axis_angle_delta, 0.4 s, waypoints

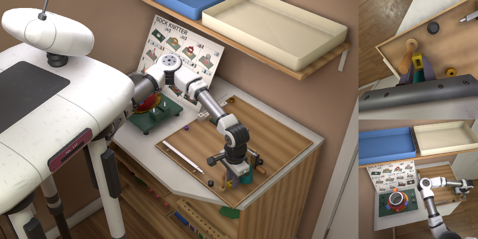R 480 -388 29, 0 0 -100, 45 89 0, 22. Base. Camera -428 -785 1179, 62 42 -66, 55 -84 -2

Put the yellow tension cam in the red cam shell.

position: 0.2 1.8 4.8; rotation: -0.01 0.00 1.00 7.6; gripper: 0.0
